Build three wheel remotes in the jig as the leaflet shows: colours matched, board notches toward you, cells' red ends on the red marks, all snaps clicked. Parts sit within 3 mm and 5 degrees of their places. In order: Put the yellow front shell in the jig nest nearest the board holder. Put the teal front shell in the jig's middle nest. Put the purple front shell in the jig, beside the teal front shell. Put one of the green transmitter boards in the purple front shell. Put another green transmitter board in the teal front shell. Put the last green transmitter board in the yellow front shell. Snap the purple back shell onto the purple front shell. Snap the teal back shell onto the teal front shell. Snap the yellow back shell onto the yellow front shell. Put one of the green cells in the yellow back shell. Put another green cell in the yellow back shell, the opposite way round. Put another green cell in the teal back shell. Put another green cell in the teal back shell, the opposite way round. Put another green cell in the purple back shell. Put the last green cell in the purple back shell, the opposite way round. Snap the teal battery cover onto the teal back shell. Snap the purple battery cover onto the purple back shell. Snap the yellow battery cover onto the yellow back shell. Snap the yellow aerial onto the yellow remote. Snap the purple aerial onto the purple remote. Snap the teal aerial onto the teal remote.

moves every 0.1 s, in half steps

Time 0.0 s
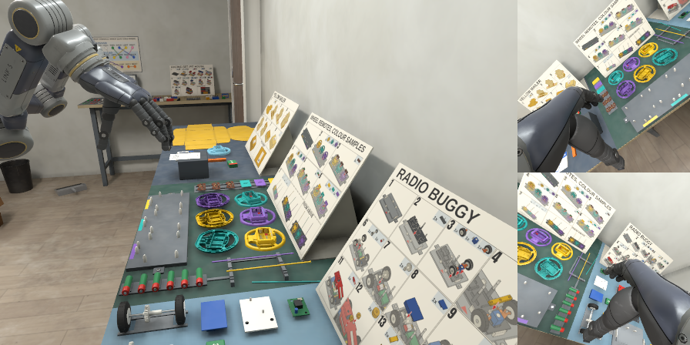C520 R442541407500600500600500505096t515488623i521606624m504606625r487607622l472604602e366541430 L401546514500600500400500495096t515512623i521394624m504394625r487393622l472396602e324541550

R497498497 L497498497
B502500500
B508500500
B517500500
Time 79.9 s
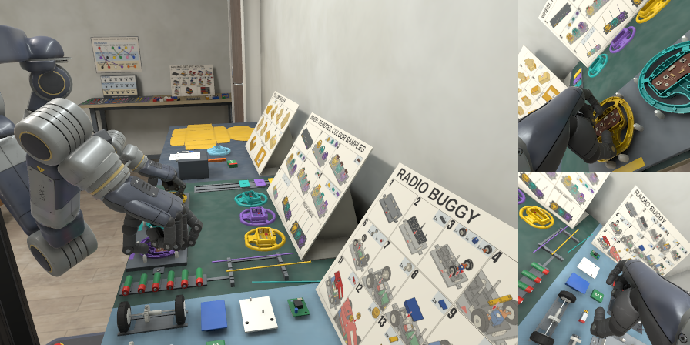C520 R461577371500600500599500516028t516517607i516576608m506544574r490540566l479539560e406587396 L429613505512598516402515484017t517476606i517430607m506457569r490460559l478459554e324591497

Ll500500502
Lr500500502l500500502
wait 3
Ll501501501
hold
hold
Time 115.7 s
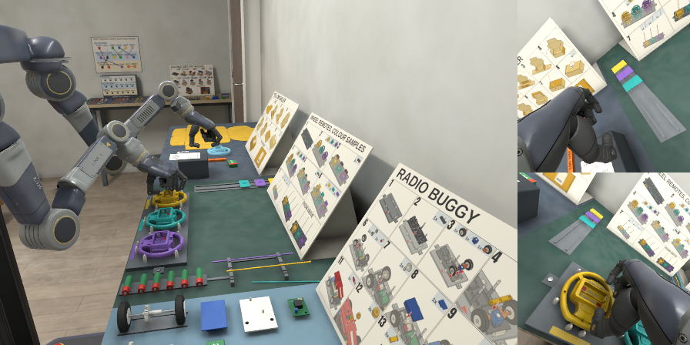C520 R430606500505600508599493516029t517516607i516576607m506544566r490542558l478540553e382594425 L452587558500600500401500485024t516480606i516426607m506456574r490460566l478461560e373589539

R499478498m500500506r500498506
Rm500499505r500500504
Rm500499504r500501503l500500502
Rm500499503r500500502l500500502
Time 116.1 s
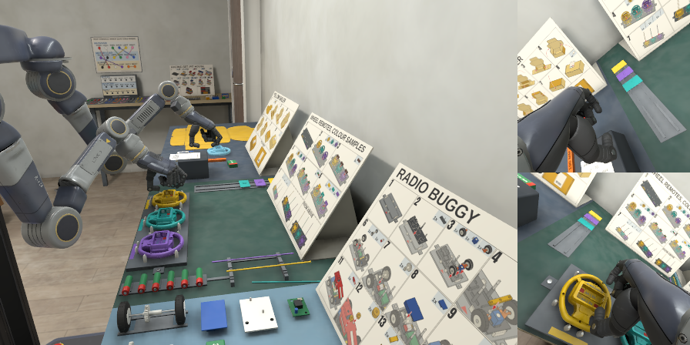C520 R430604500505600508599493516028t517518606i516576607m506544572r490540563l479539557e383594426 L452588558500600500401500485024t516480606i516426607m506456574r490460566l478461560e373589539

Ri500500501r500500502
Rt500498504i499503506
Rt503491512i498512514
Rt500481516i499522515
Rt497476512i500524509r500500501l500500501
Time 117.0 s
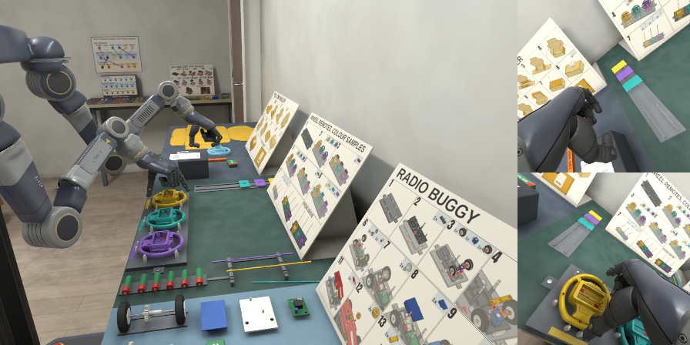C520 R430604500505600507599493516071t516489623i515606624m506543574r490540566l478539560e383594426 L452587558500600500401500485024t516480606i516426607m506456574r490460566l478461560e373589539

hold
Re516498497
Re530494492
R499498498e535492491
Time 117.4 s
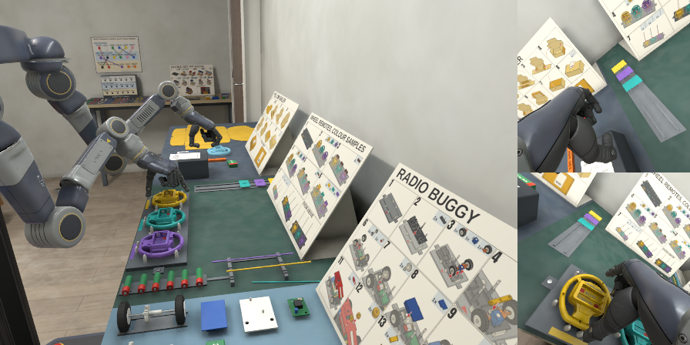C520 R430604500506600508599493516071t515487623i516604624m506543574r490540566l478539560e386593425 L452587558500600500401500485024t516480606i516426608m506456574r490460566l478461560e373589539

Re535492491
R499500498e539490490
Re541488489
Re542486491
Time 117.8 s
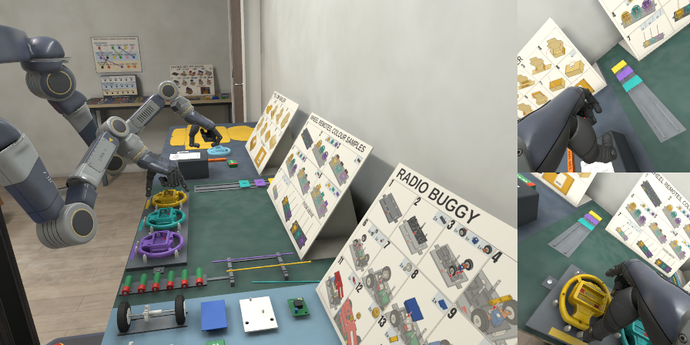C520 R430604501506600508599493515071t515487623i516604624m506543574r490540566l478539560e394591423 L452587558500600500401500485024t516480606i516426607m506456574r490460566l478461560e373589539

Re545484491
Re548480491
Re548476491
Re549474493
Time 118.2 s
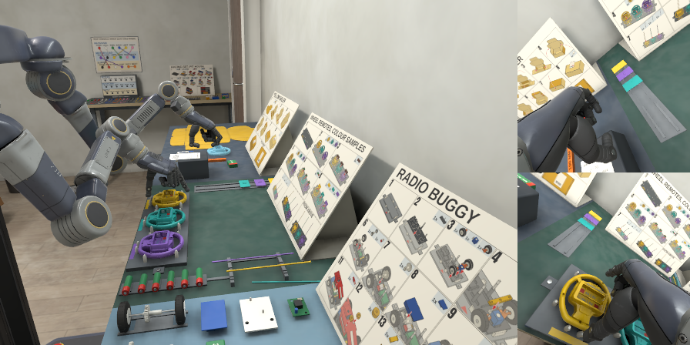C520 R430604501506600508599493516071t515487623i516604624m506543574r490540566l478539560e404587421 L452587558500600500401500485024t516480606i516426607m506456574r490460566l478461560e373589539

Re550470494
R498492488500496500500t500514502i499493501e542474485
R500478469498486501500t500518502i499488501e521490466
R499476446497476500500t500516501i500489500e499508440
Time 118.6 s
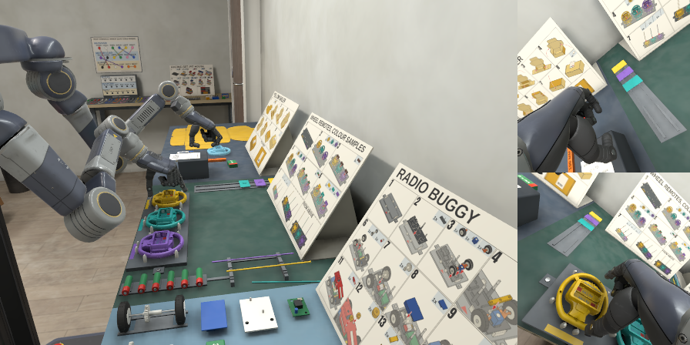C520 R430603499506600507598493518061t515495624i515599626m506543574r490540566l478539560e412583416 L452588558500600500401500485024t516480606i516426607m506456574r490460566l478461560e373589539

R498486423497466500500t500512500i500493499e476522410
R498496412497462500500t500506500i500491499e457526392
R498498415497462500500t500506500i500496500e446520394
R499498419497464500500t501519498i501483499m500500498r500500498l501500498e445510402
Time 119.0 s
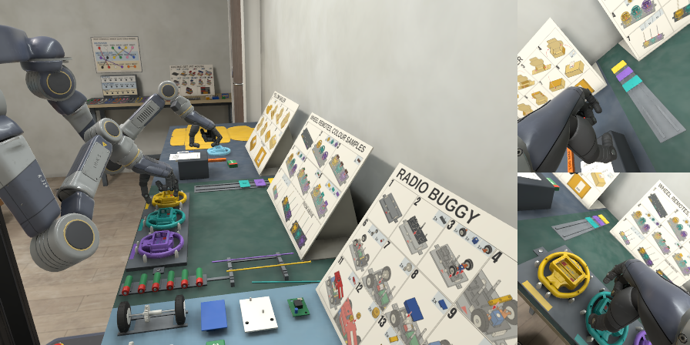C520 R430601481504600507589494545039t515510624i515585625m506543574r490540566l478539560e404587395 L452587558500600500401500485024t516480606i516426607m506456574r490460566l478461560e373589539

R501498421497464500500t500502500i500496500m500501500r500499500l501500500e458492399
R501498418497464500500t500496500i500501500m500500501r500500501e473470389
R501500412497462500500i500506500r500500501l500500501e476452379
R500500405496460501500e467436375
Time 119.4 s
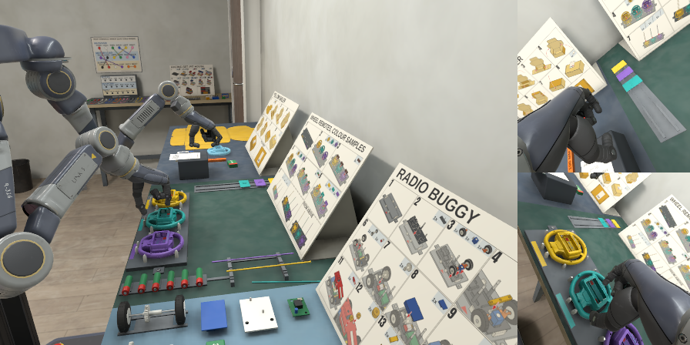C520 R430601464503600506572494569035t515512624i515582625m506543574r490540566l479539559e396582371 L452588558500600500401500485024t516480606i516426607m506456574r490460566l478461560e373589539

R498500393496454501500e456410369
R498500381496448501500e447384367
R499500375496446501500e442376386
R501500375496448501500e441388419
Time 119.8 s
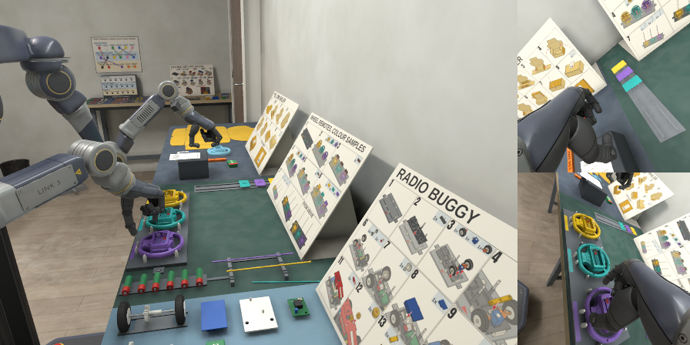C520 R429601439501600503542497591037t515511624i515583625m506543574r490540566l479539560e385560344 L452587558500600500401500485024t516480606i516426607m506456574r490460566l478461560e373589539

R503500377496446501500e449406446
R504500378496444501500e459434467
R503502387497448500500e469466485
R502510401497456500500e481484493
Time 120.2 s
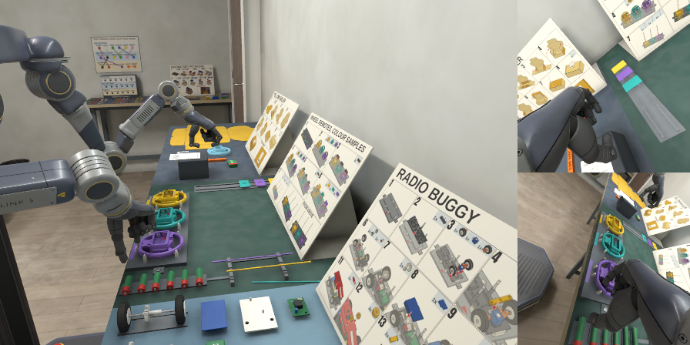C520 R429601413500600501504499600037t515511624i515583625m506543574r490540566l479539560e374545336 L452587558500600500401500485024t516480606i516426607m506456574r490460566l478461560e373589539

R502516425497466500500e495492497
R501520452498476501500e502500499
R500514476498488501500
hold
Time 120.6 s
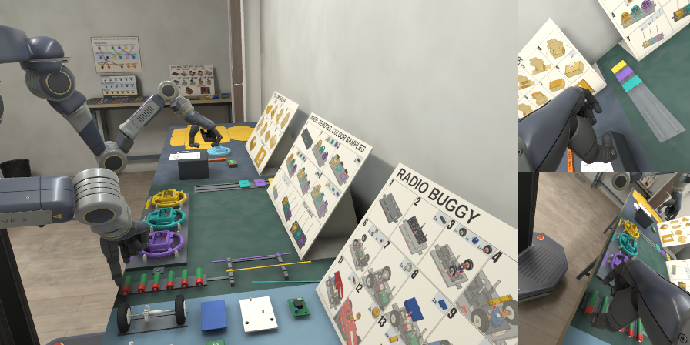C520 R429605402500600501486499599037t515511624i515583625m506543574r490540566l479539560e373545336 L452587558500600500401500485024t516480606i516426607m506456574r490460566l478461560e373589539

R499500498
hold
hold
R501510502
R504522502499504498500
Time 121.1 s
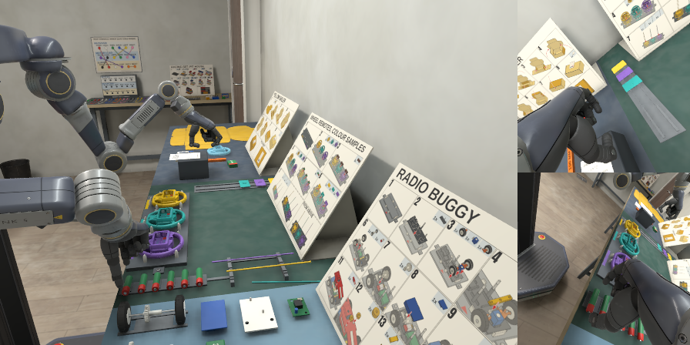C520 R430606402500600500486500599037t515511624i515583625m506543574r490540566l479539560e373545336 L452587558500600500401500485024t516480606i516426607m506456574r490460566l478461560e373589539

R501526502
R500522500
R498520501
R498518501
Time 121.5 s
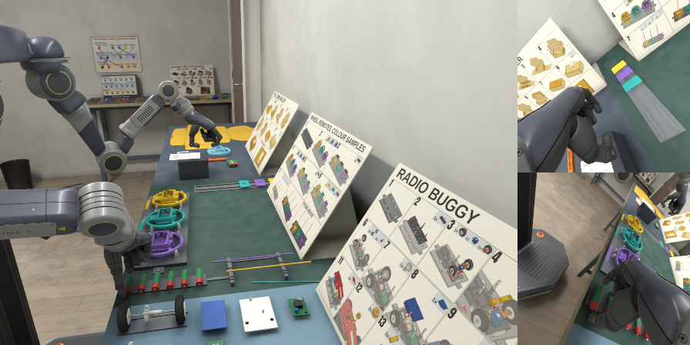C520 R430611402500600500487500599037t515511624i515583625m506543574r490540566l479539560e373548337 L452587558500600500401500485024t516480606i516426608m506456574r490460566l478461560e373589539

R499512498
hold
hold
Rt500504500i500497500
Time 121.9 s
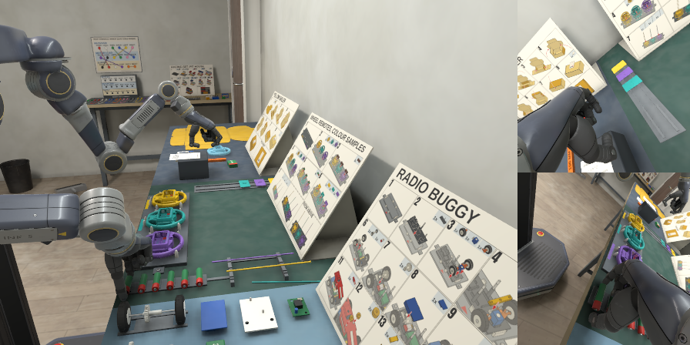C520 R430613402500600500487500599037t515511624i515582625m506543574r490540566l479539560e373549337 L452587558500600500401500485024t516480606i516426607m506456574r490460566l478461560e373589539

Rt500506500i500495500
Ri500495500
Rt500504500i500495500
Rt500501500i500498500
Rt500507499i500493499m500500498r500500498l500500499
Rt501513498i501488498m500500497r500500497l500500497
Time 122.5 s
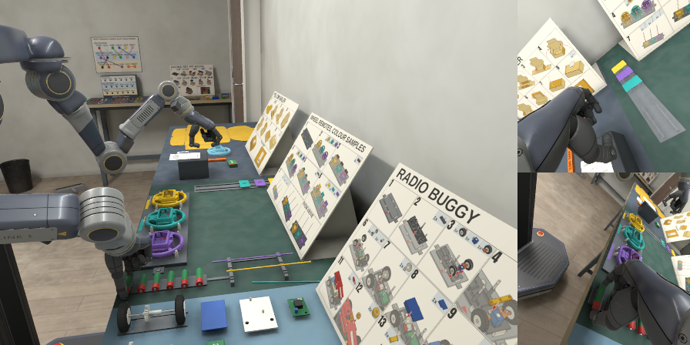C520 R430613402500600500487500599029t515516624i515578625m506543573r490540565l479539559e373549337 L452587558500600500401500485024t516480606i516426607m506456574r490460566l478461560e373589539

Rt501514498i501487498m500500497r500500497l501500497
Rt501515498i502485498m500500497r500500497
Rm500500497r500500497l501501498
Rm500500497r500500497l500500498
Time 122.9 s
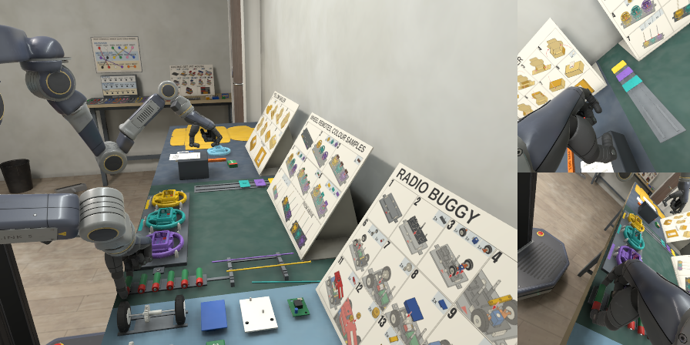C520 R430613402500600500487500599028t515517624i516577625m506543569r490540561l479540555e373549337 L452587558500600500401500485024t516480606i516426607m506456574r490460566l478461560e373589539

Rm500500497r500500497l500500498
Ri501486498m500500497r500500497l500500498
hold
Rm500500497r500501498l500501498
hold
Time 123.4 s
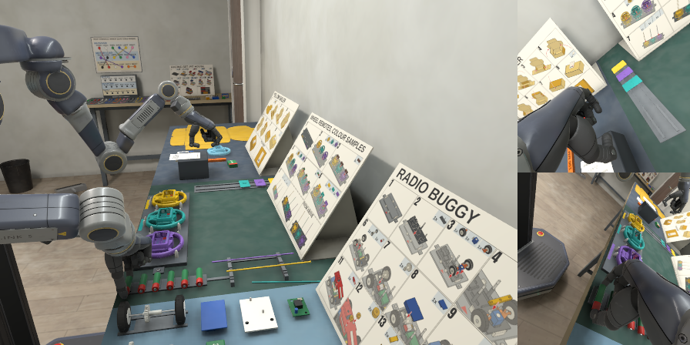C520 R430613402500600500487500599028t515517624i515577625m506543565r491540558l479540553e373549337 L452587558500600500401500485024t516480606i516426607m506456574r490460566l478461560e373589539

R497498503
Rm500501498r499501499l500501499
R498500501
hold
Rm500501500r500502499
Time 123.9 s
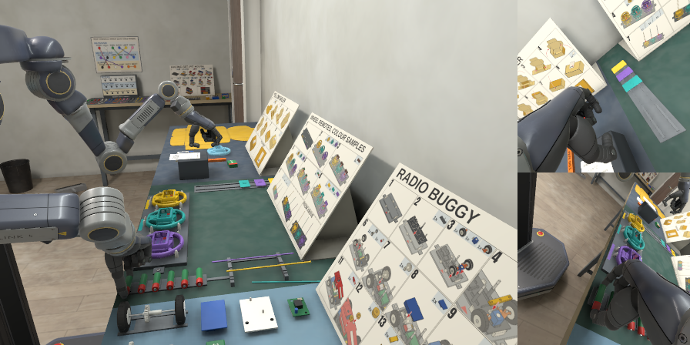C520 R430613402500600500487500599029t515517624i515577625m506545562r490542557l478541551e373549337 L452587558500600500401500485024t516480606i516426608m506456574r490460566l478461560e373589539

R498496501
R498486501
R498476501e503484495
R498466504
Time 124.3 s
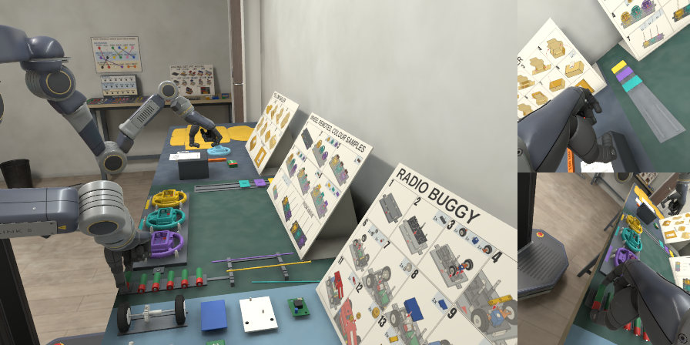C520 R430610402501600500487500599029t515517624i515577625m506545563r490543556l478541551e373548336 L452587558500600500401500485024t516480606i516426607m506456574r490460566l478461560e373589539

R496460517
R497454542
R496460566e545488501
R496478588e563498509
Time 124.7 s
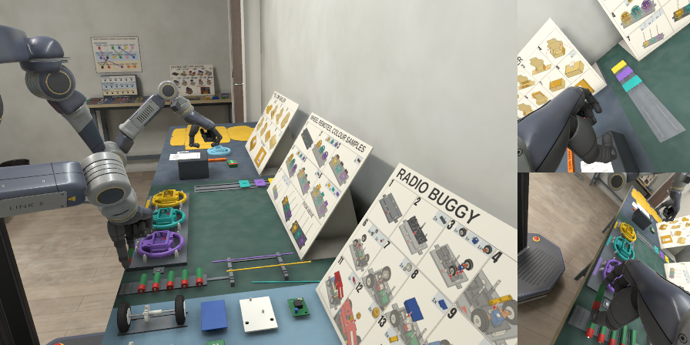C520 R430601413500600499487501599029t515517624i515577625m506545563r490543556l478541551e378544336 L452587558500600500401500485024t516480606i516426607m506456574r490460566l478461560e373589539

R495494599e577506519
R495498602
R495500602502498499500
R496500603502498499500
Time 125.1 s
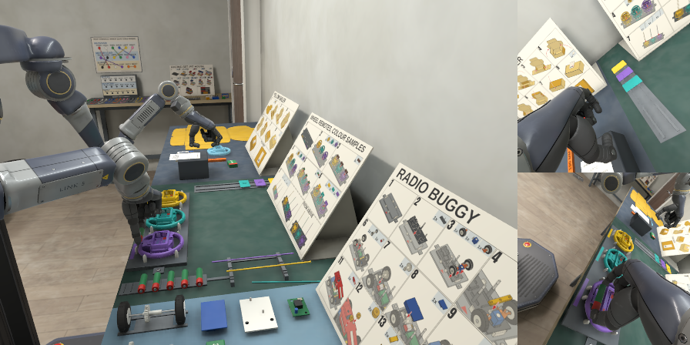C520 R429601435500600499486501599029t515517624i515577625m506545563r490543556l478541551e396547342 L452587558500600500401500485024t516480606i516426607m506456574r490460566l478461560e373589539

R496500603e592510553
R495498602
R495498602
R495500602502498499500
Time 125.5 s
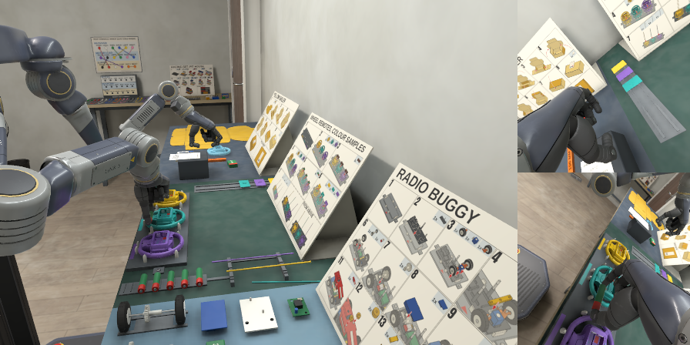C520 R428601458500600499486501599029t515517624i515577625m506545563r490543556l478541551e416549355 L452587558500600500401500485024t516480606i516426607m506456574r490460566l478461560e373589539

R495500602e574506587
R495498602e567502590
R496500600e556504594
R496500600e548504596
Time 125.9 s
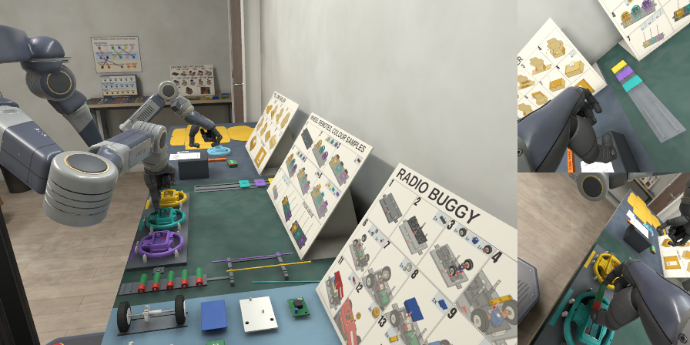C520 R428602480500600499485501599029t515517624i515577625m506545563r490543556l478541551e430550375 L452587558500600500401500485024t516480606i516426607m506456574r490460566l478461560e373589539

R495498599e539502595
R495498593502498499500e530500593
R498500581e520498582
R497500561
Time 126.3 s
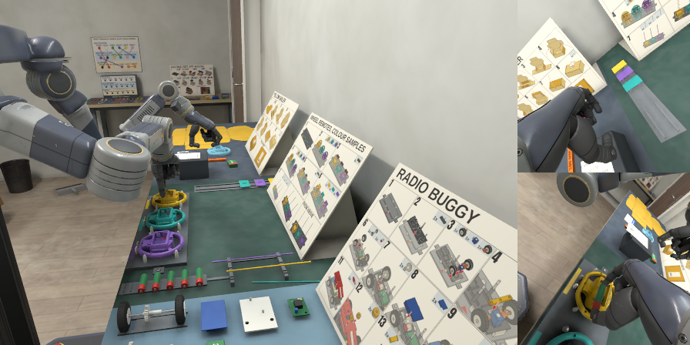C520 R427602500500600499484501599029t515517624i515577625m506545563r490543556l478541551e437550395 L452588558500600500401500485024t516480606i516426607m506456574r490460566l478461560e373589539

R498498538
R500498516
hold
hold
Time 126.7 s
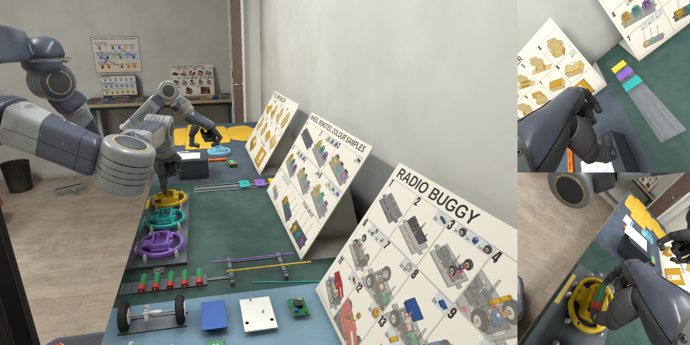C520 R427602503500600500484500599029t515517624i515577625m506545563r490543556l478541551e438550401 L452587558500600500401500485024t516480606i516426607m506456574r490460566l478461560e373589539

R497498497
hold
R499502498
R497506500501502502500
R497510500501504502500
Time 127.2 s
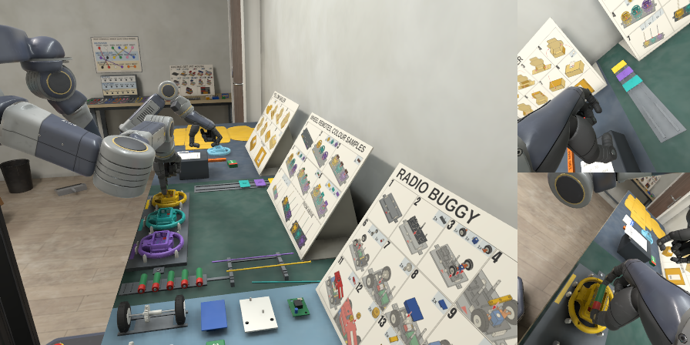C520 R427602503500600500485500599029t515517624i515577625m506545563r490543556l478541551e438550400 L452587558500600500401500485024t516480606i516426607m506456574r490460566l478461560e373589539

R499512498
R499510498t500509499i500491499
R499506498t500501500i500498500
Rt500499500i500501500
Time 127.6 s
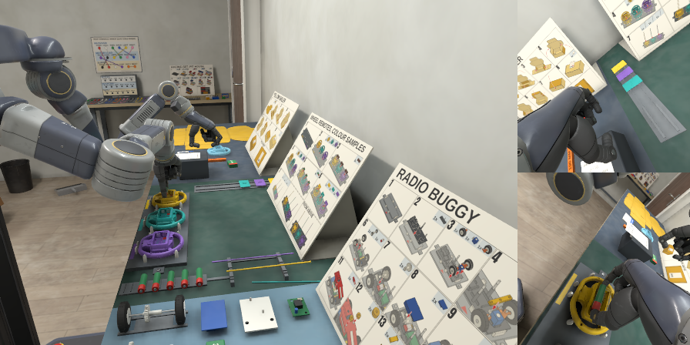C520 R427604504500600500486500599030t515516624i515578625m506545563r490543556l478541551e437552400 L452587558500600500401500485024t516480606i516426607m506456574r490460566l478461560e373589539

Rt500498500i500502500
Rt500497500i500504500
hold
Rt500497500i500501500m500499503r500499502l500499501
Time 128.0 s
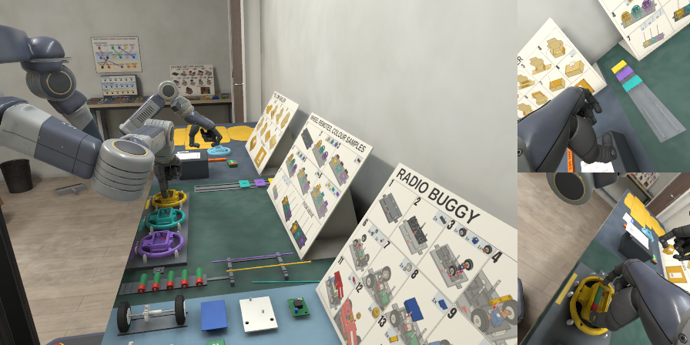C520 R427604504500600500486500599035t515513625i515581625m506545563r490543556l478541551e437552400 L452587558500600500401500485024t516480606i516426608m506456574r490460566l478461560e373589539

Rm500499506r500497503l500499504
Rt500499500m500500506r500499505l500499503
Rm500500506r500499503l501499505
Rm500499505r500500502l501499504
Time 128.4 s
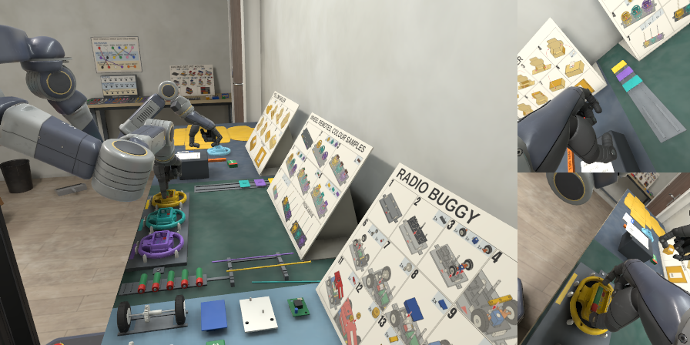C520 R427604504500600500486500599036t515512625i515581625m506544570r490541561l478540555e437552400 L452587558500600500401500485024t516480606i516426607m506456574r490460566l478461560e373589539

Rm500499504r500500502l501499504
Rr500500502l500500502
Rm500500501r500500502l500500502
Rm500500501r500500502
R497498497r500500502
Rr500500502
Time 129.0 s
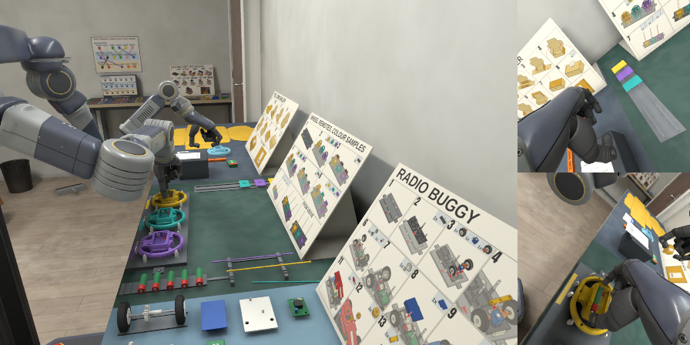C520 R427604503500600500486500599036t515512625i515581625m506543574r490541565l478539560e437552400 L452587558500600500401500485024t516480606i516426607m506456574r490460566l478461560e373589539

hold
Rr500499501
hold
R499498496i500501500
R499490490500508500500
R500480479500518500500
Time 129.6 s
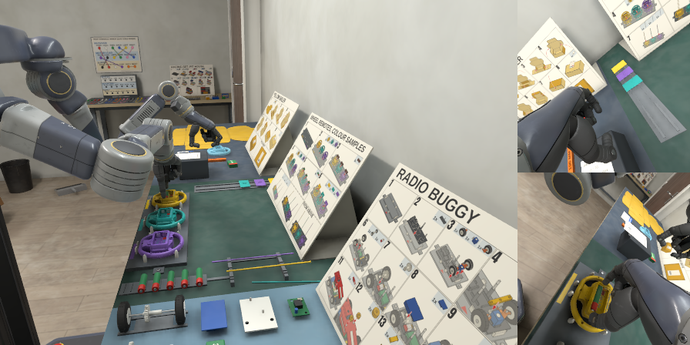C520 R427603502500600500490500599036t515512625i515582625m506543574r490540566l479539560e437552399 L452588558500600500401500485024t516480606i516426607m506456574r490460566l478461560e373589539

R502482456500536500500
R507490434499556498500e485506436
R507496415499574498500
R506498403500586500500
